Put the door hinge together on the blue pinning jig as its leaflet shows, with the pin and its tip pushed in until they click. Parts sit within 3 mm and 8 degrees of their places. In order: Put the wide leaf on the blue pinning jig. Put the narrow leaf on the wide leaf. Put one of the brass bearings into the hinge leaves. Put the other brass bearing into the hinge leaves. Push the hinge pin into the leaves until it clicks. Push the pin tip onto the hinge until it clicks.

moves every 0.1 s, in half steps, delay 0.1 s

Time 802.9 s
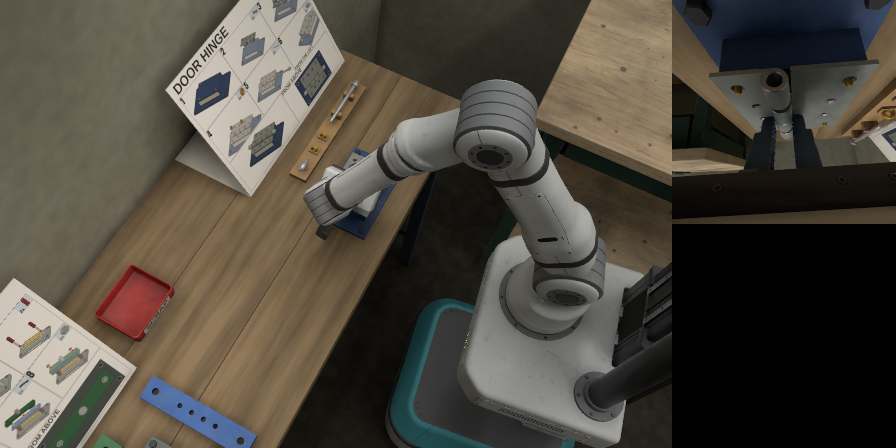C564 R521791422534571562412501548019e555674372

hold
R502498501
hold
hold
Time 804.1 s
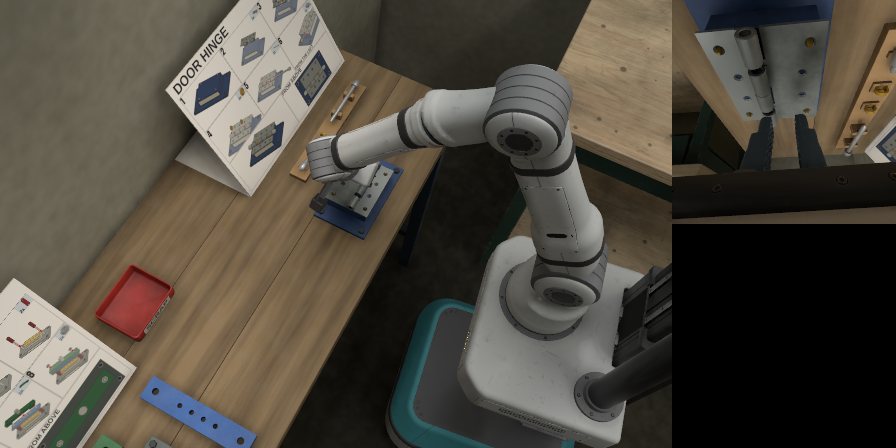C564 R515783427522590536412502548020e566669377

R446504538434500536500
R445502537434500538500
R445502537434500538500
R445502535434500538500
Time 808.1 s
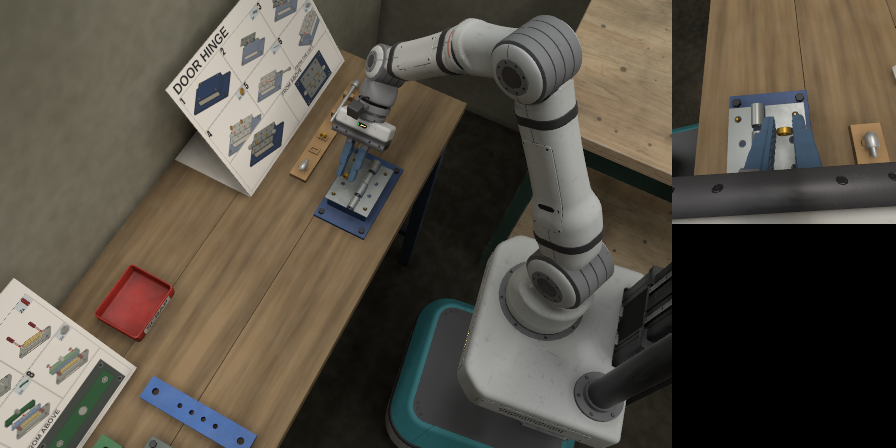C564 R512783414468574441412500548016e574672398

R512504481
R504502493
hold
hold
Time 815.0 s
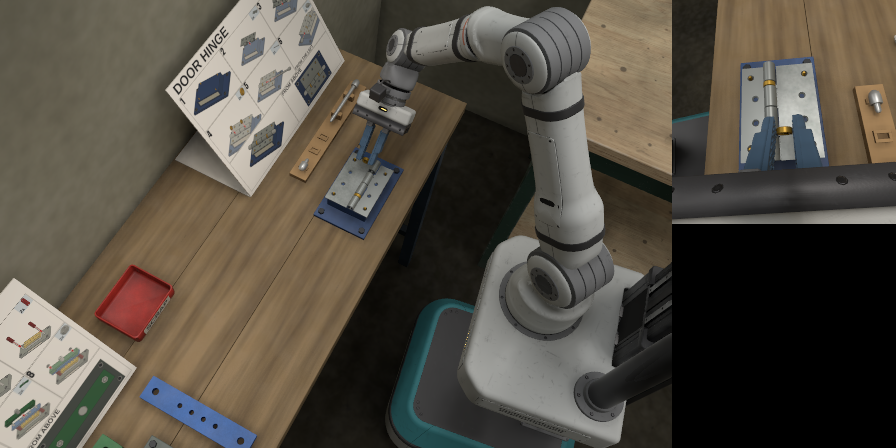C564 R522783426468575442412499548016e577674404

hold
hold
hold
R500504500
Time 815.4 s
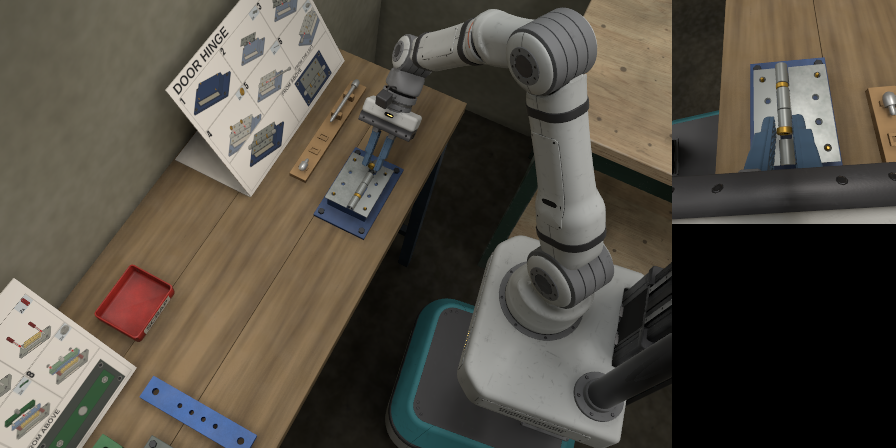C564 R523784425468575442412500548016e578674404

R500508500
R499514502
R499516502
R500516500
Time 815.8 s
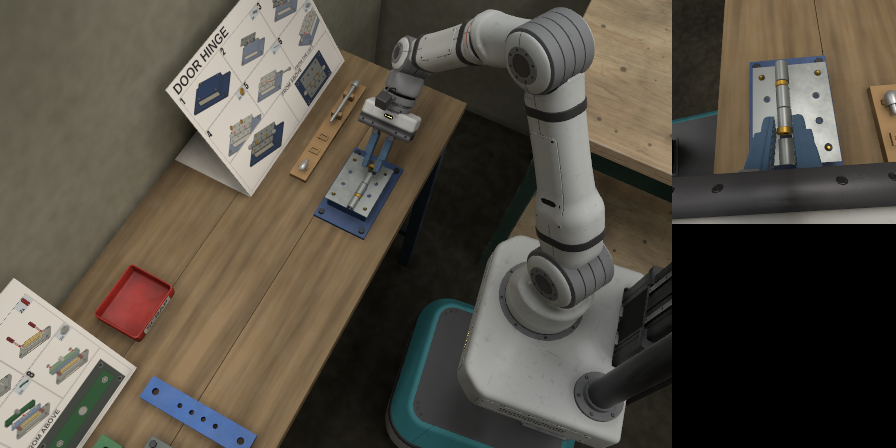C564 R523786425468575441412500548016e577675405

R500516500
R500516500
R500514500
R500510500
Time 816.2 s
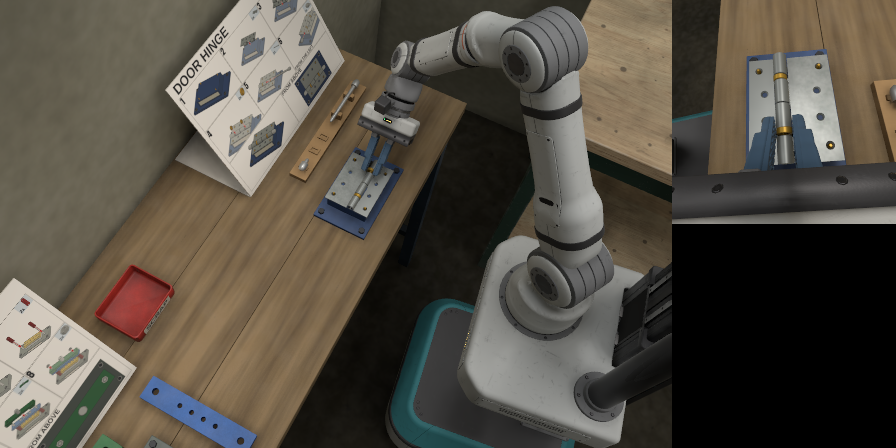C564 R523789425468575441412500548016e575676407

R500508500
hold
hold
hold
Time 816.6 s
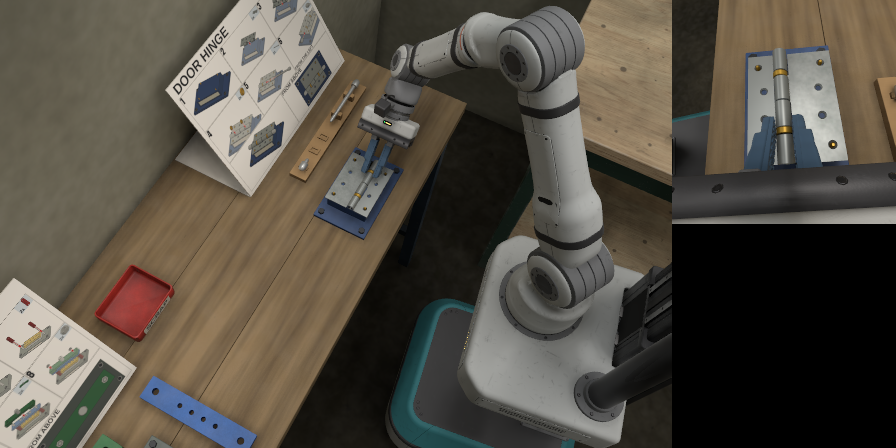C564 R523790425468574441412500548016e575677408

R499502502500500500506
hold
hold
R500500500
R501492498
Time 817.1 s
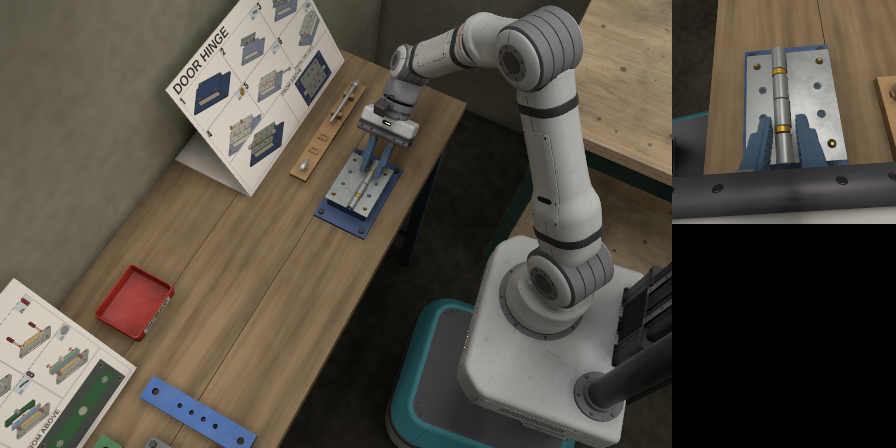C564 R523791425468574441412500548022e575677408

R501482498
R500472508
R499462523501500503500
R495466549
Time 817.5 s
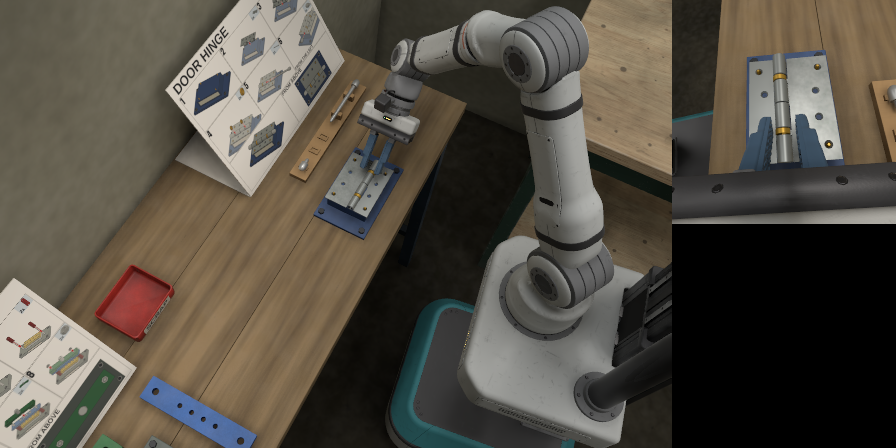C564 R523785427468575442412499548022e577675406

R492478573503500505500
R488492593504500508500
R487498603504500508500
R488500605504500508500
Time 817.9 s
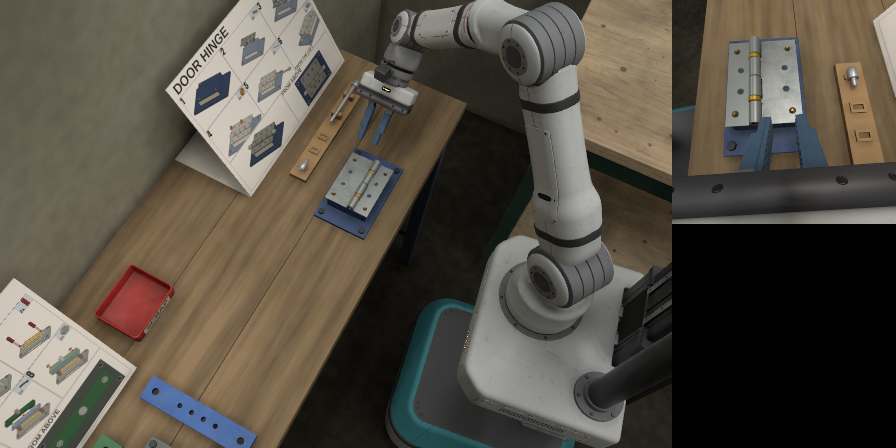C564 R521782445465574443412494547022e576681414

R488502607504500508500
R488500607504502508500
R488500605504502508500
R489504603504500508500
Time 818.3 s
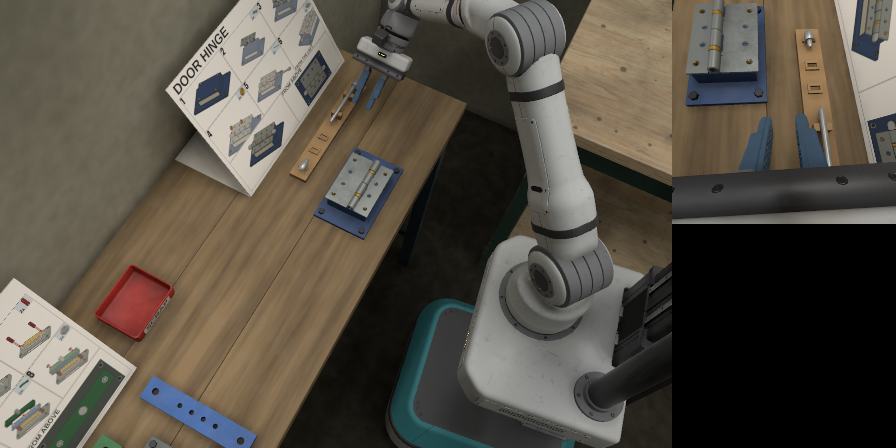C564 R519782468461574446413489548022e575692427

R488510599504500508500
R489514582504500508500
R493512556
R495508530501502503500
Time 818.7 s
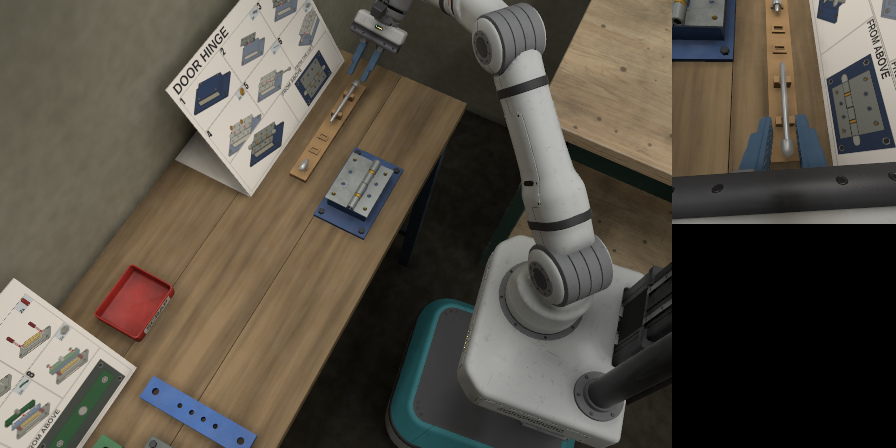C564 R517785486458573447413484547022e574705437

R498504512501502503500
hold
hold
hold
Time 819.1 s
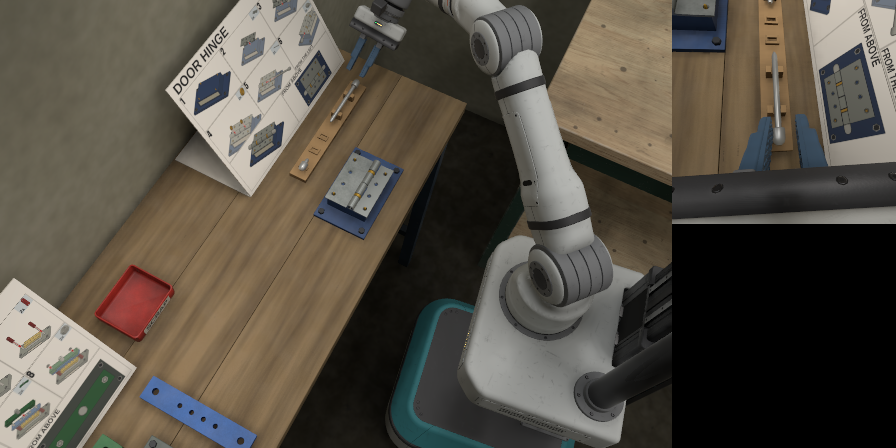C564 R517785487457573448414483547022e574706438

R501508498
R503518499
R502528501
R502534501
R503532499
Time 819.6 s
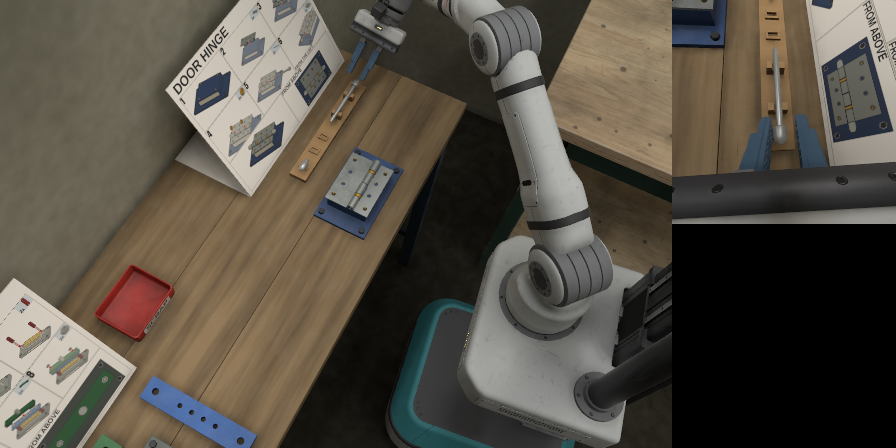C564 R517790487457573447414483547022e574708439

R503526499
R502518501
R500512500
hold
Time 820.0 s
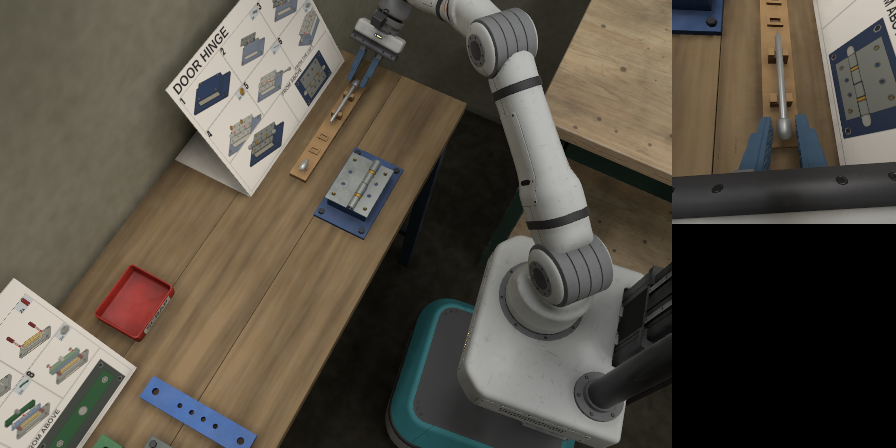C564 R518795487457573447414483547022e574710440

hold
R500500500500500500478
hold
hold
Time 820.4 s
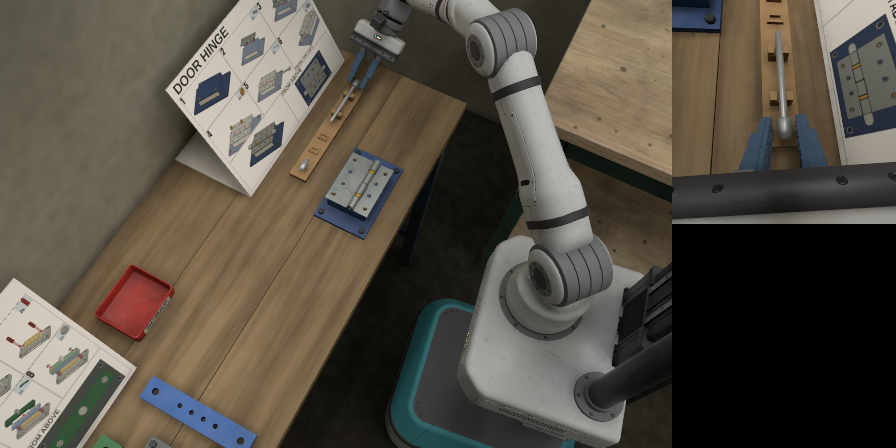C564 R518795487457573447414483547017e574710440

hold
hold
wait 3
R500492500
R500484500
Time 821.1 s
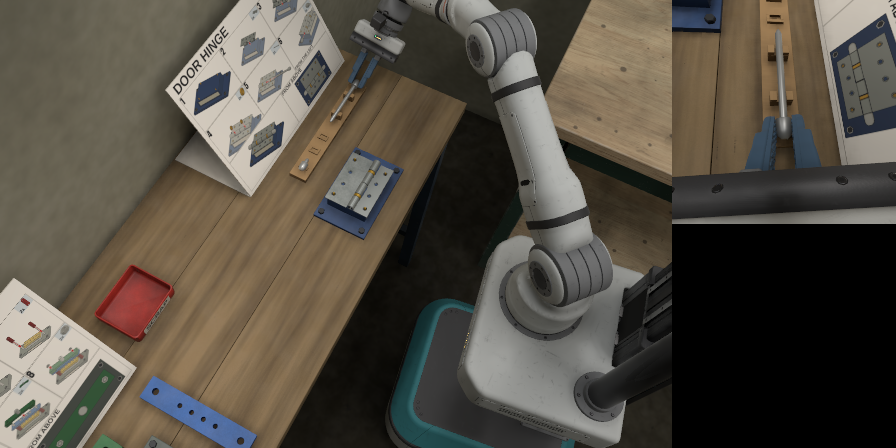C564 R518795487457573447414483547014e574710440

R503472497
R511466493
R525470479
R540480466
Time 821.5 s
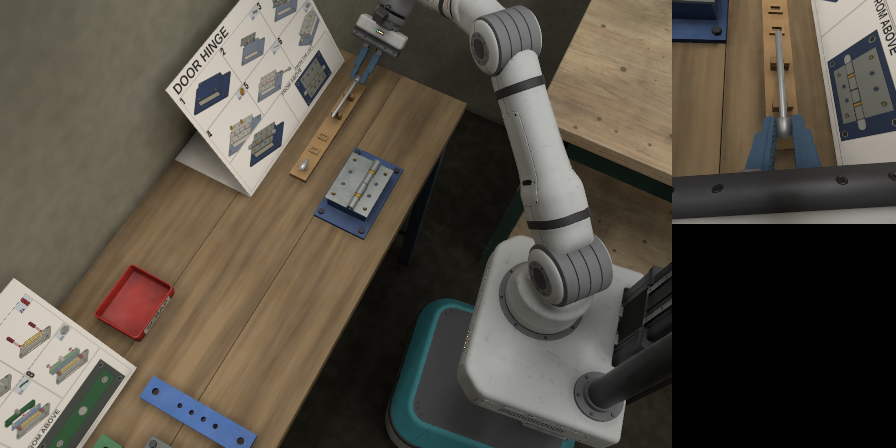C564 R520789485457573448414483547014e575704438

R552490453
R563498446
R566504443
R563508446
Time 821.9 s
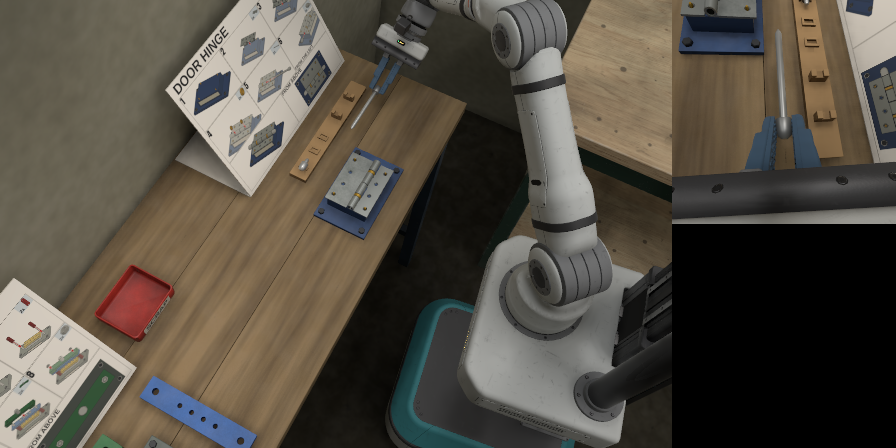C564 R532788474456573448414482548014e582693431

R558512449
R554514454
R540512464
R525508479
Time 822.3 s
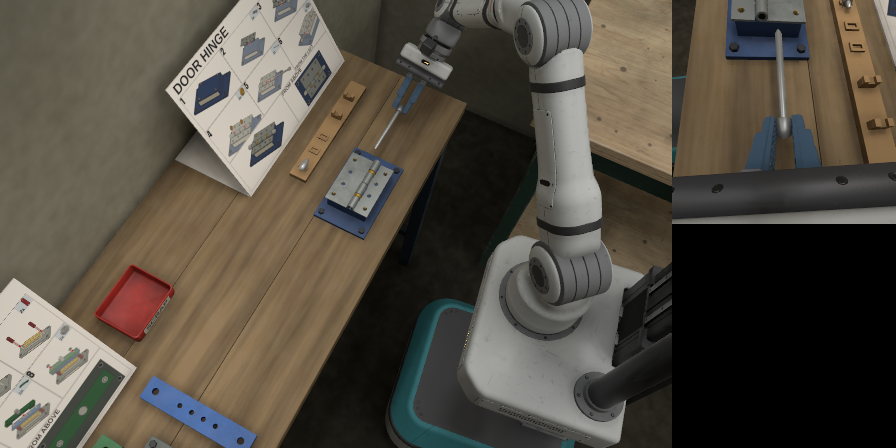C564 R543791465456573448414482547014e587688427

R511502491
R505500497
hold
R500500500
hold
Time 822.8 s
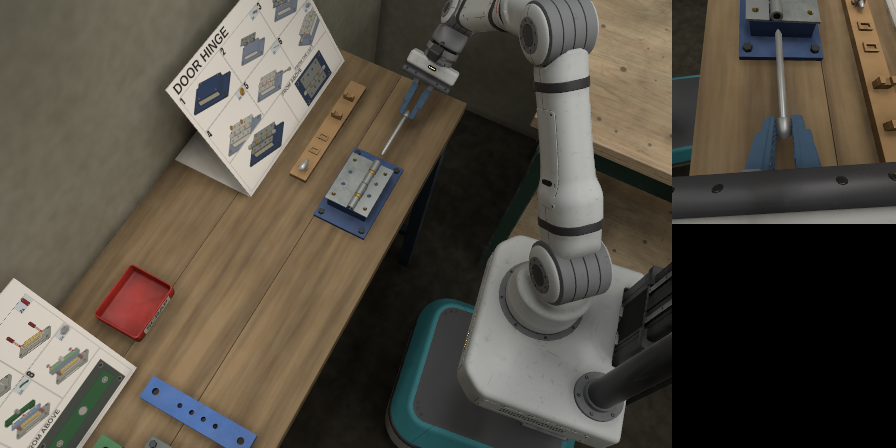C564 R545792463457573447413483547014e588687426

R497500495
R493500489
R489502482
R486502477
R485500472
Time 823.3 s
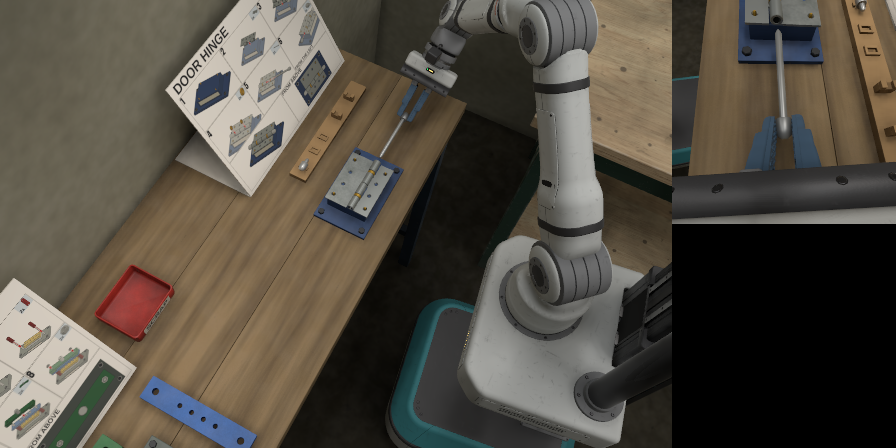C564 R543792461457573447413483547014e587686425

R486498471
R485498468
R480500462
R477500459
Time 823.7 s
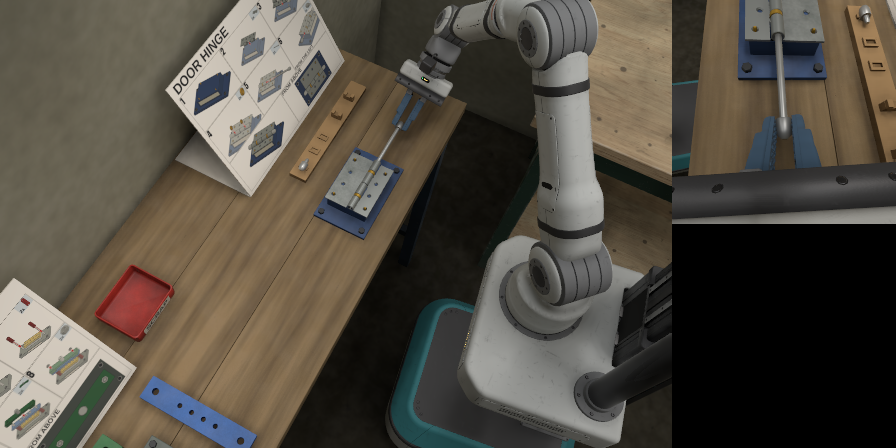C564 R540792454457573447413483547014e585683421

R476500457
R476500455
R477498453
R474500450
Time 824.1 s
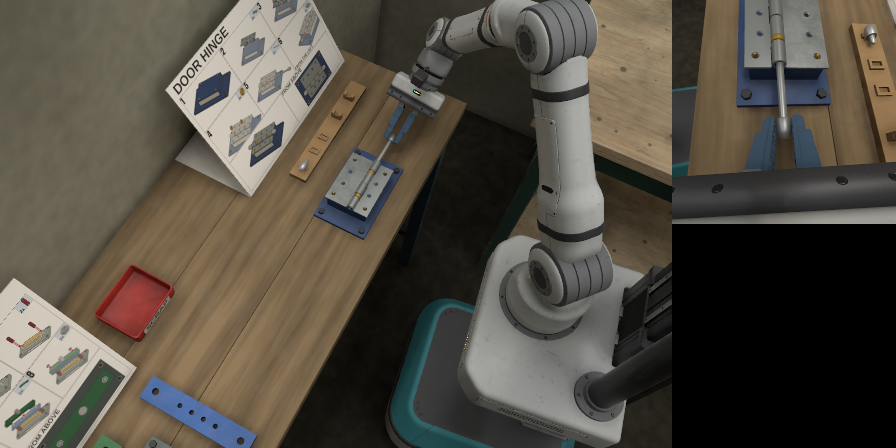C564 R535792446457574448414482547014e583680416

R472502447
R475502452
R478502457
R482502465
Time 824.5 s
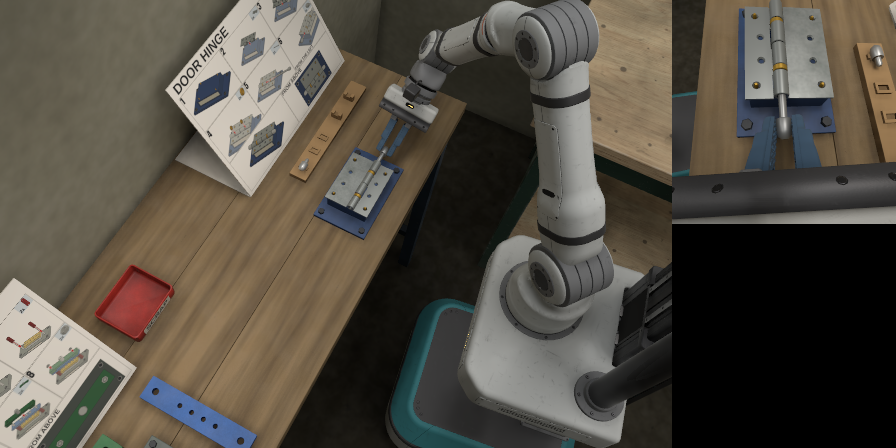C564 R531792438457574448414482547014e581677412

R484502472
R488502477
R491504482
hold
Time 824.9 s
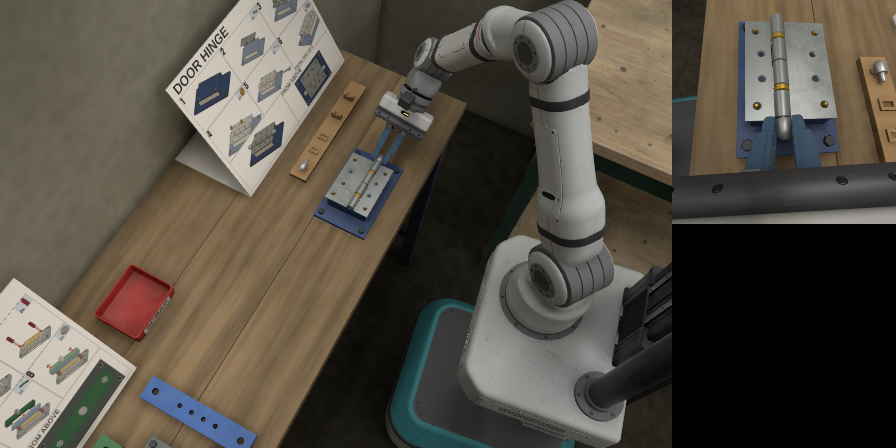C564 R529792434457574448414482547014e580677410

hold
R494504492
R497504497
R499504502
R503504505
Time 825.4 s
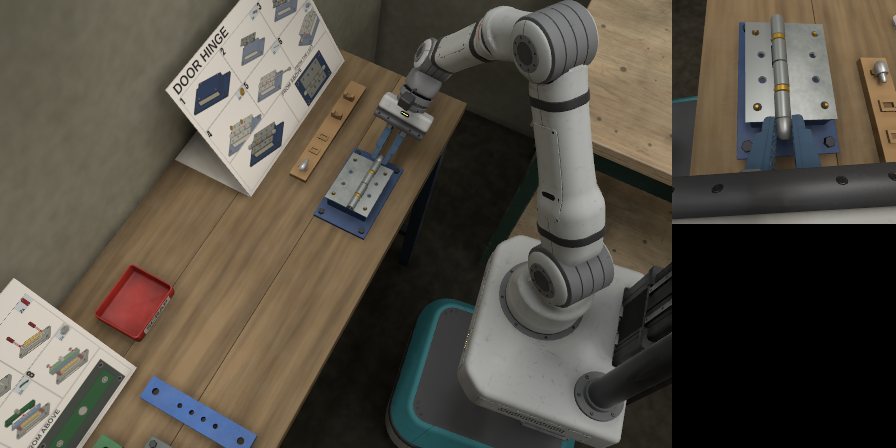C564 R529792434457573448414483547014e580677411

R502504507
hold
hold
R501502504501500498510
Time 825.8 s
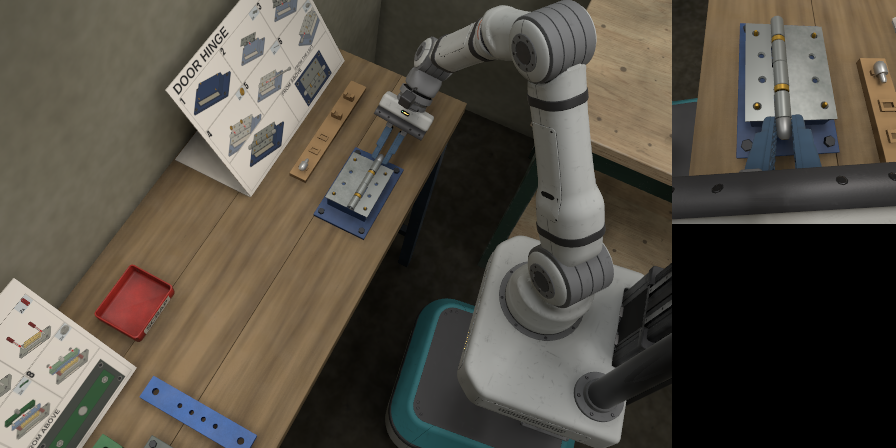C564 R529792435457573447413483547014e580678412

R501502504501500498506
hold
hold
R502494501
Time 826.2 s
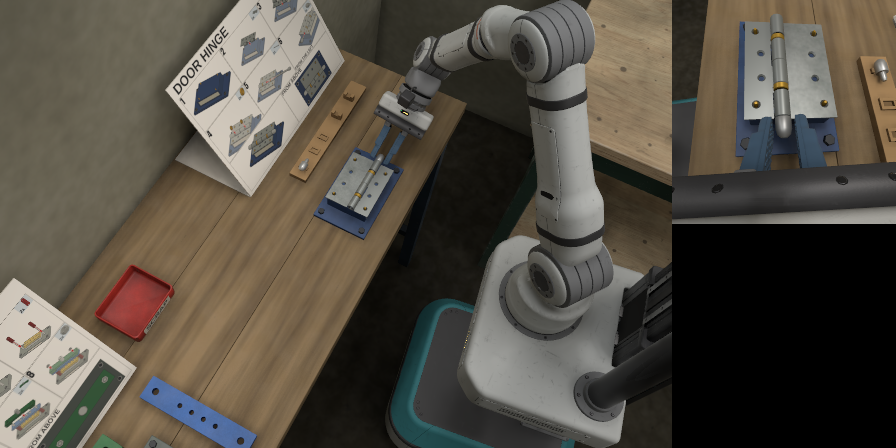C564 R529792435457573447413483547020e580678412

R502486501
R496472499
R484460499
R463460497499500497500
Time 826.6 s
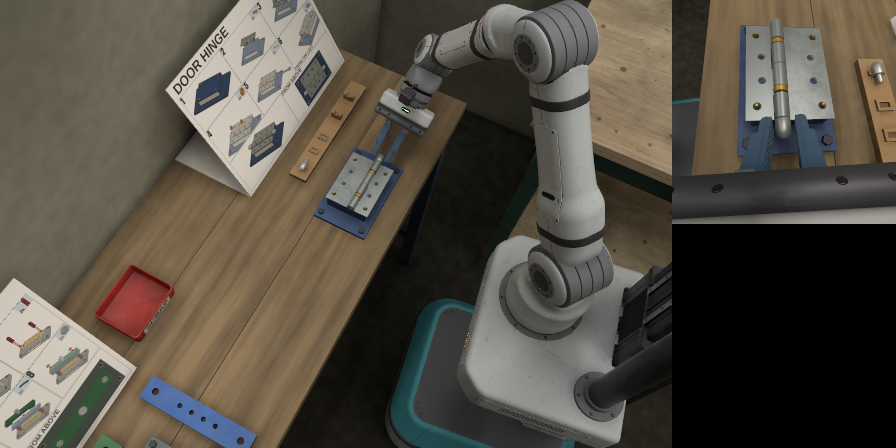C564 R528788435457573447413483547020e581676409

R440472496496500492500
R424486495495500490500
R411494496494500492500
R410498493494500492500
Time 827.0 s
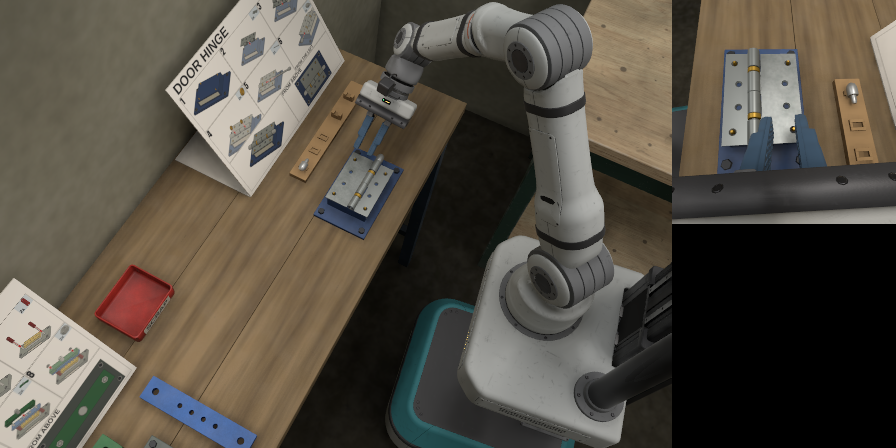C564 R515783434461574445413489547020e574678408

R410502493495500490500
R414508494497500491500
R418518495496500492500
R434522496495500494500
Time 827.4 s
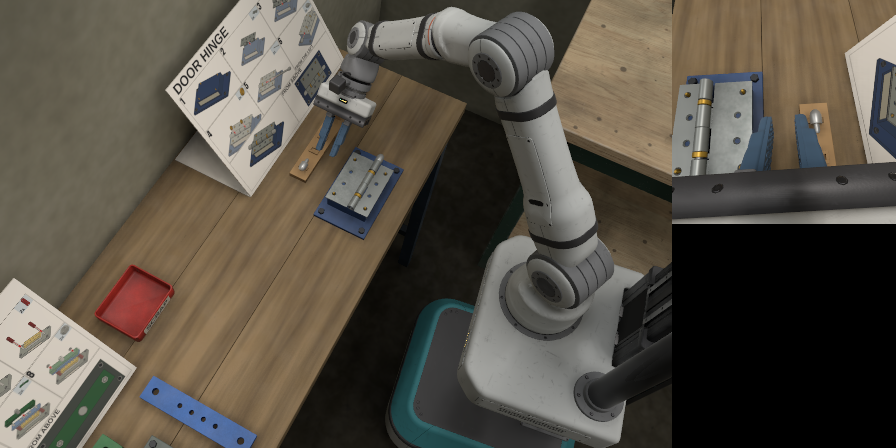C564 R496784433467575442412497547020e562685410

R455522497497502497500
R475514499499502497500
R492506500
R498502499
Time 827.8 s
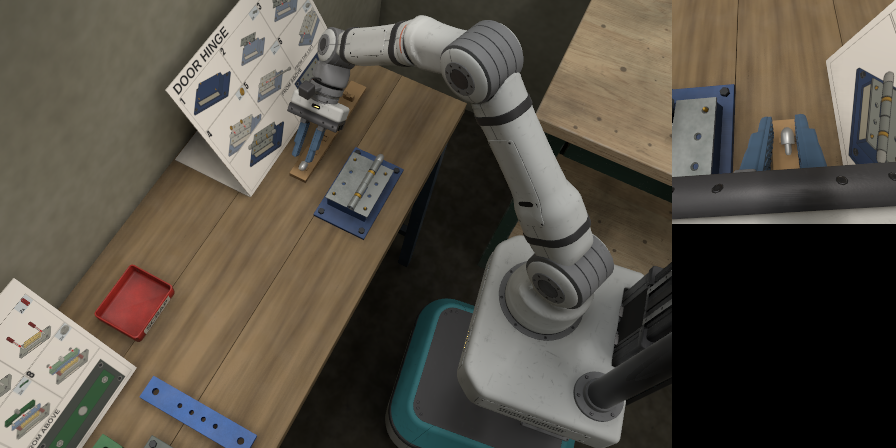C564 R487788432469574441412501548020e557689412

hold
hold
R502510501
R502522501
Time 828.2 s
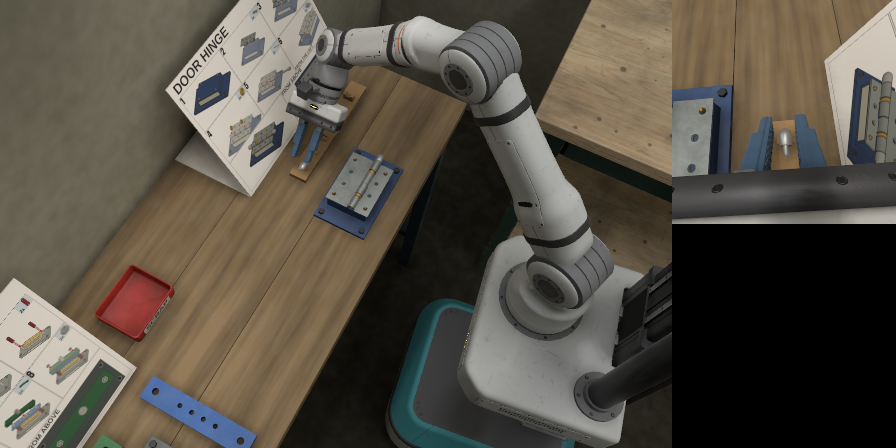C564 R487788432468574441412500548020e557689412

R502534501
R502536501
R502528501
R500518500
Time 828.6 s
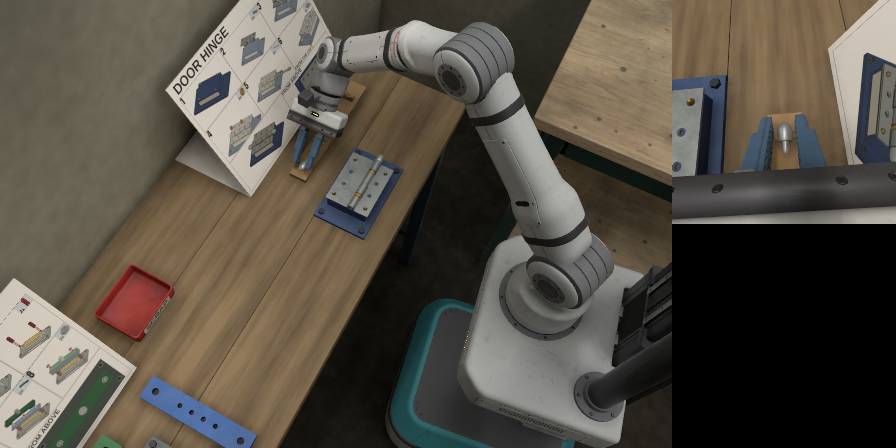C564 R488795433468574441412501548020e555692414

hold
hold
R500498500501500503479
hold
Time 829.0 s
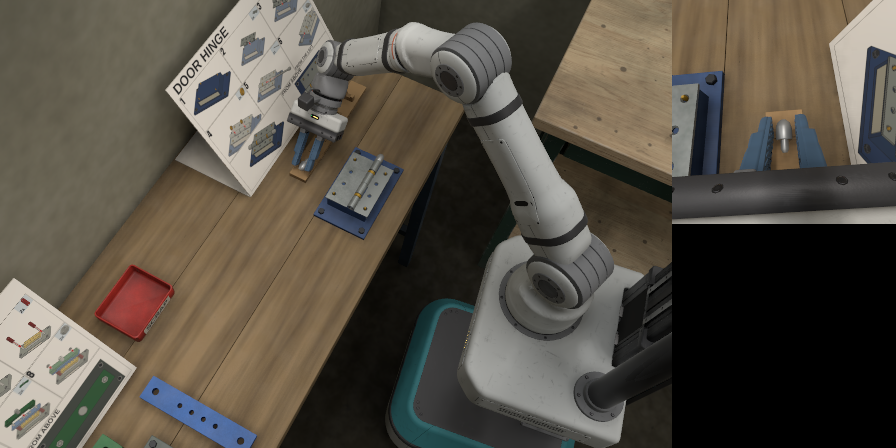C564 R488796433468574441412500548020e555693414

R500500500500500500500
hold
hold
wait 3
R500492500
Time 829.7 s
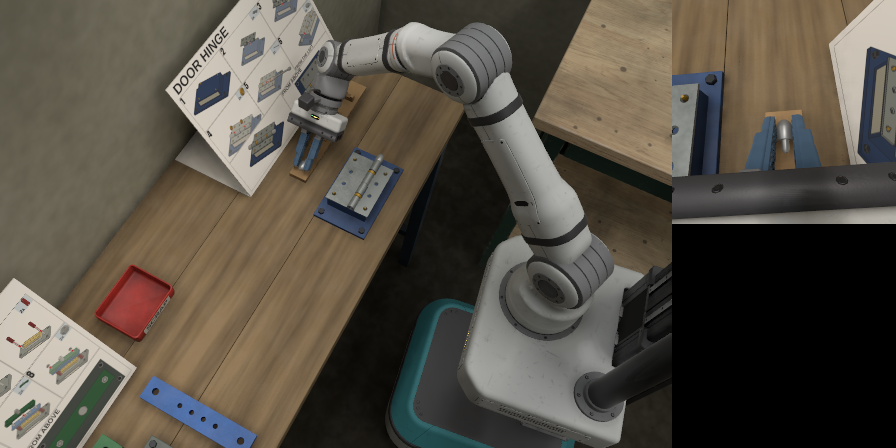C564 R488796433468574441412500548014e555693414

R503480499
R506464494
R511454485
R521450467
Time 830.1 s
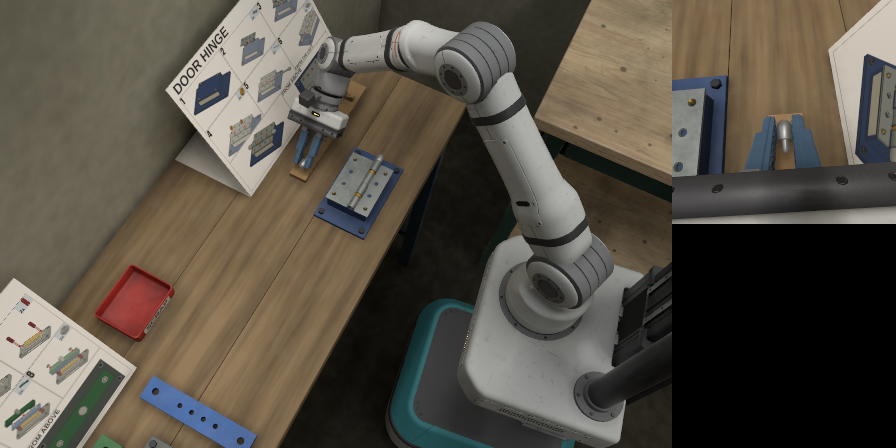C564 R488791432468574441412500548014e557689411

R531456449
R540470433
R547484422
R551496417
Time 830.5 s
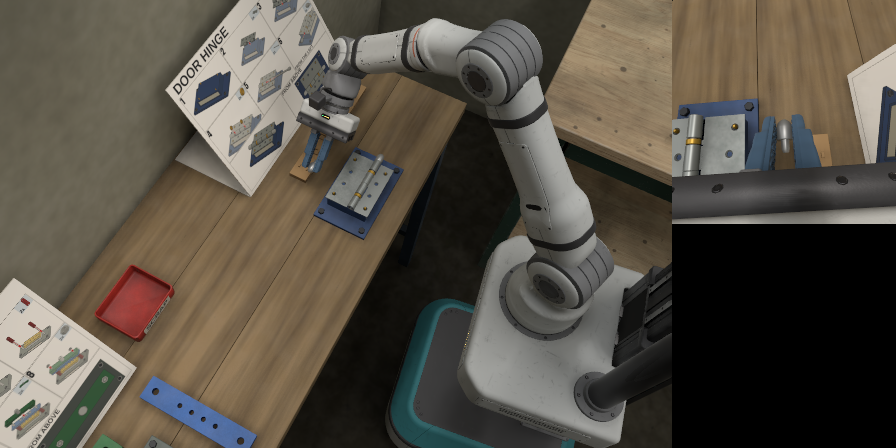C564 R495783420468574441412500548014e565678402

R551500417
R548506425
R541510435
R529512453
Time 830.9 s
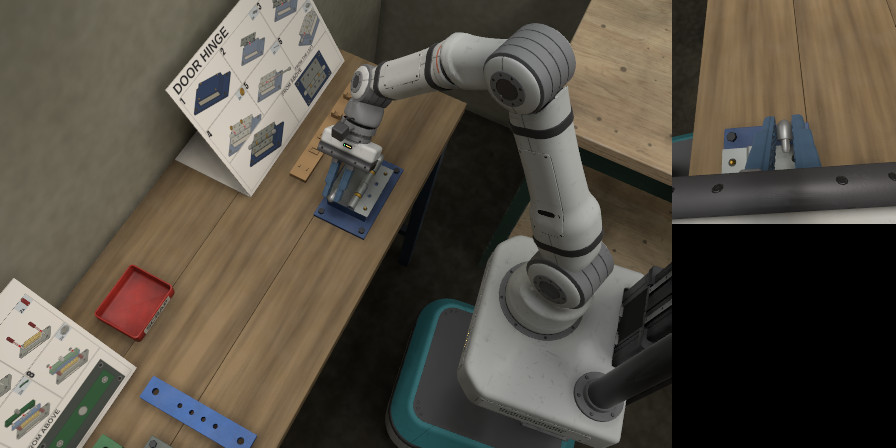C564 R505784403468574441412500548014e570672393

R518510470498500499500
R510504488
hold
hold
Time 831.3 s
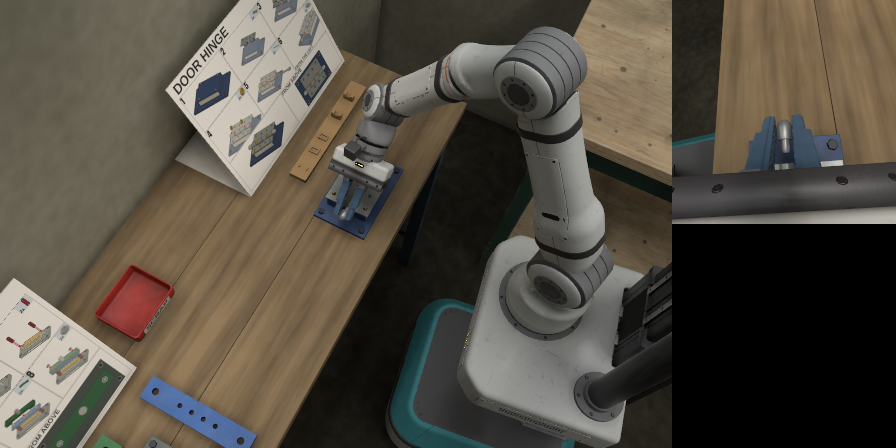C564 R509786398468574441412500548014e571671392

hold
R498504499
R498510499
R500518500499500502500
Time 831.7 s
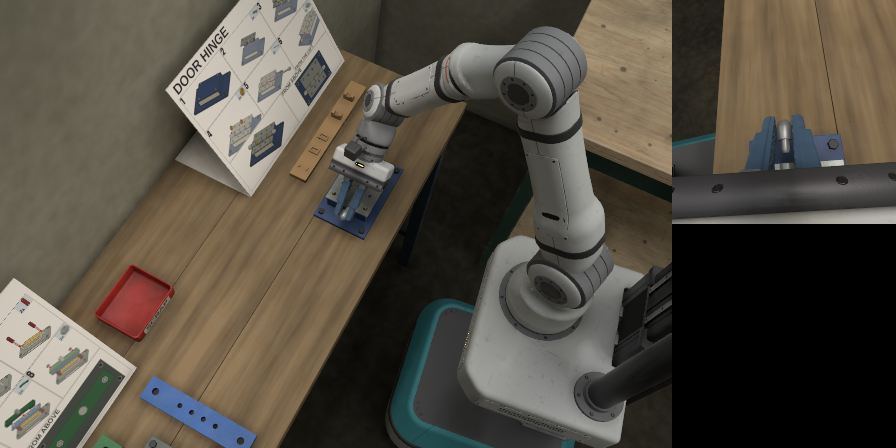C564 R509787398468574441412500548014e571671392

R502520501
R503516505
R504510508
R505504510
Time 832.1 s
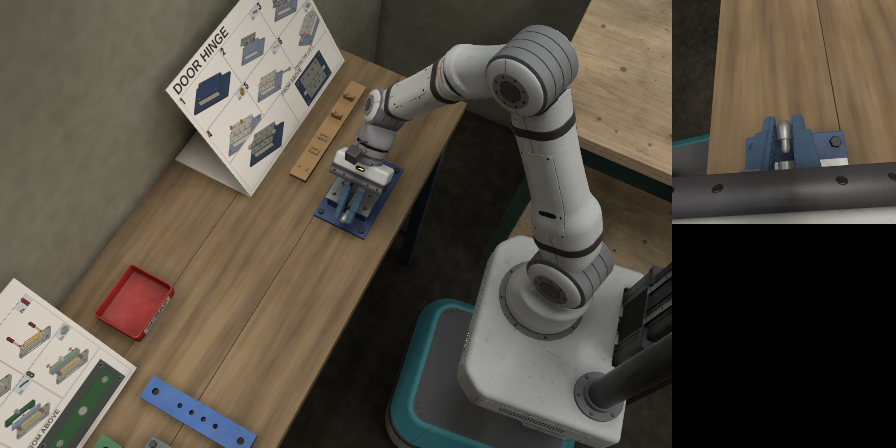C564 R509790399467573441412500548014e569673394

R507502513
R507500513
R506500514
R508500515
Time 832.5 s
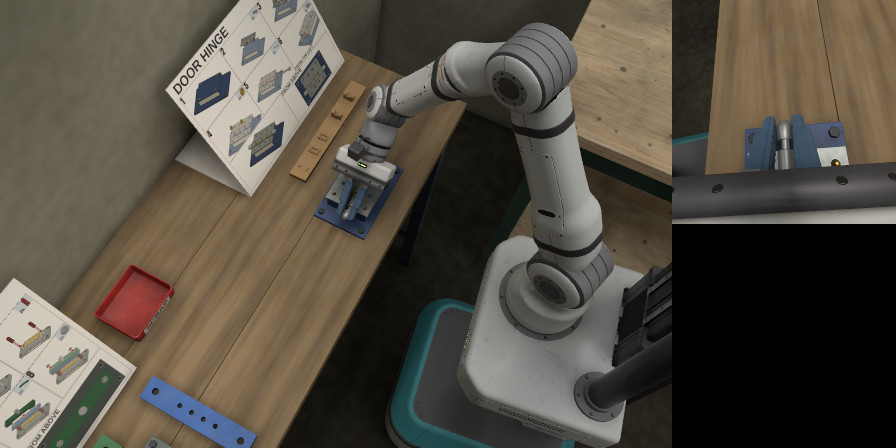C564 R510790401467573440412499548014e569673396

R511500518
R510500516
R509500513
R505500510
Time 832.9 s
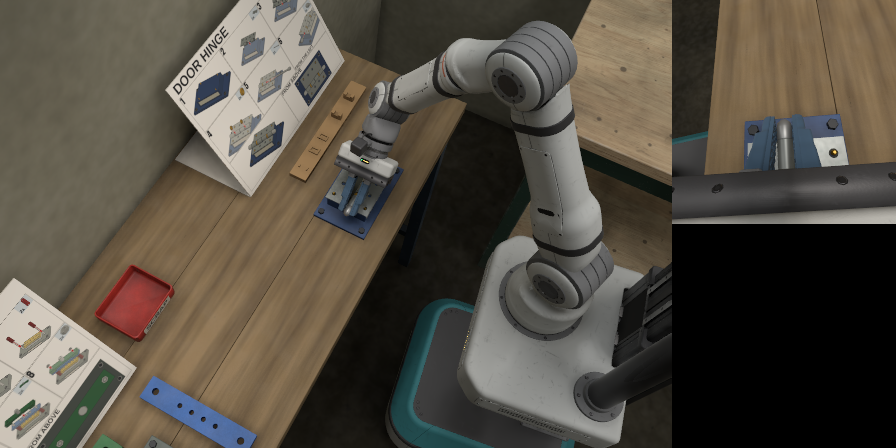C564 R511790403467573440412499548014e570674397

hold
hold
R505500506
R502500501
R499500497
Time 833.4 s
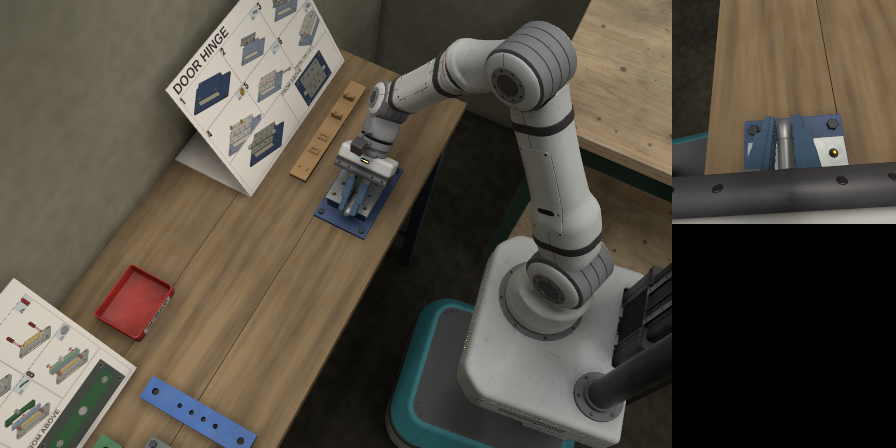C564 R511790403467573440412499548014e570673397

R498498493
hold
hold
hold
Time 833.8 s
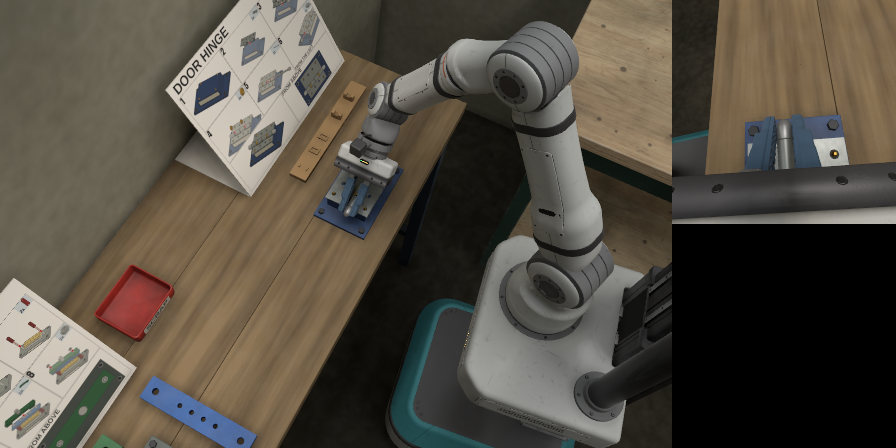C564 R511790402467574441412499548014e570673396

R497500495498500499511
hold
R497500495499498502500
hold
R502494501
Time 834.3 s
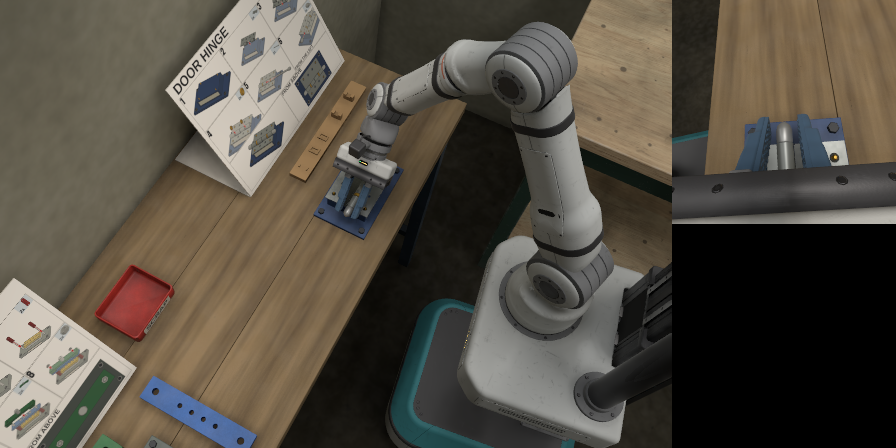C564 R511790402467573440412499547025e570673396

R502484501
R501466503500500500534
R503444505
R507426513
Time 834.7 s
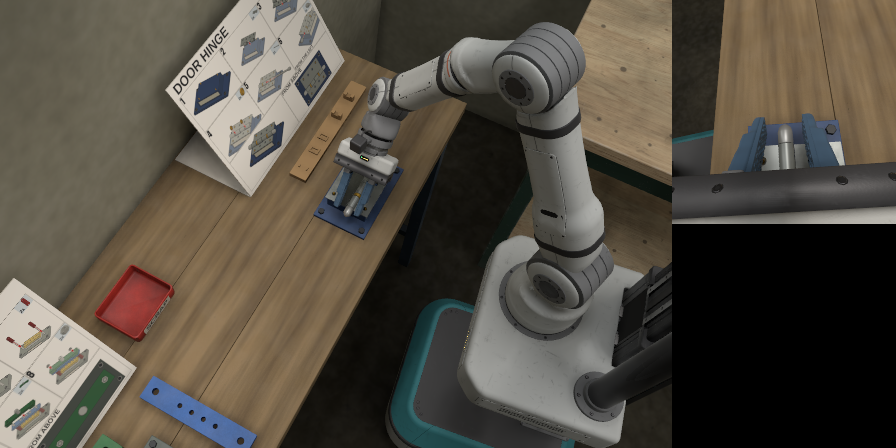C564 R511784402467573440412499547043e573670393

R509416518
R509424518
R509444513
R504468508
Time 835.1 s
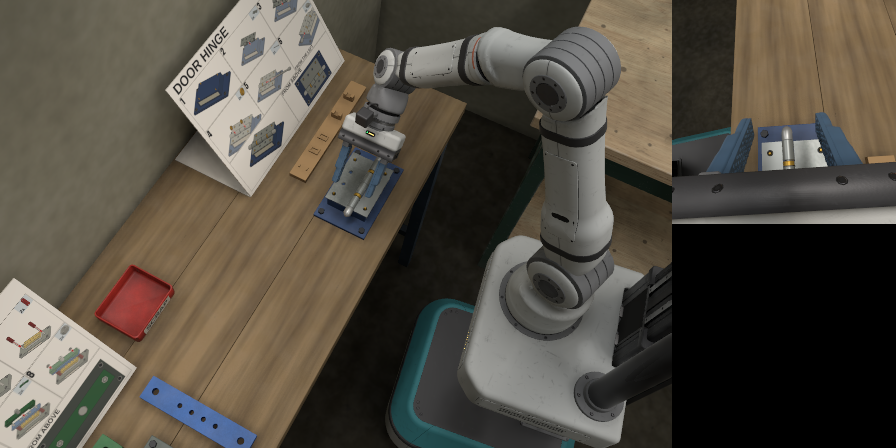C564 R513768406467574441412499547059e581666387

R501488504
R499496502
hold
hold
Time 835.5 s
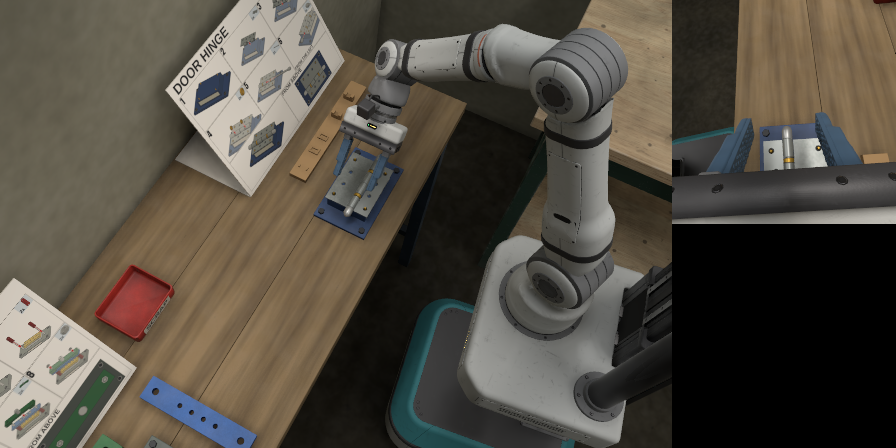C564 R513766406467573440412499547059e581666387

hold
hold
hold
hold
